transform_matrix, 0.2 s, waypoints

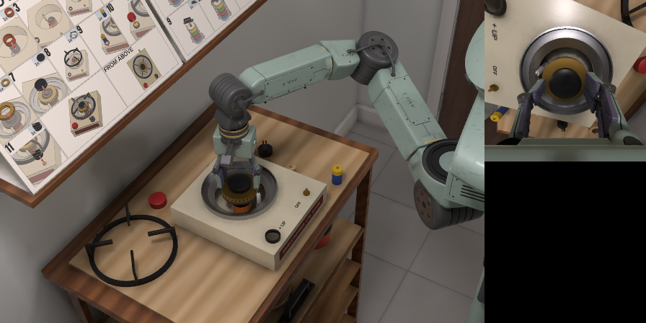R 675 80 117, 0 0 -100, 97 23 0, 68. Base. Camera 118 968 1172, 38 -62 -69, -88 -47 -7
matrix: -0.234 0.972 -0.001 0.675 0.972 0.234 0.001 0.080 0.001 0.000 -1.000 0.117; gripper: 0.068
base: 0.000 0.000 0.000

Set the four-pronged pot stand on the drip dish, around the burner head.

matrix: -0.234 0.972 -0.002 0.677 0.972 0.234 0.000 0.085 0.000 -0.002 -1.000 0.129; gripper: 0.058
base: 0.001 0.000 0.000
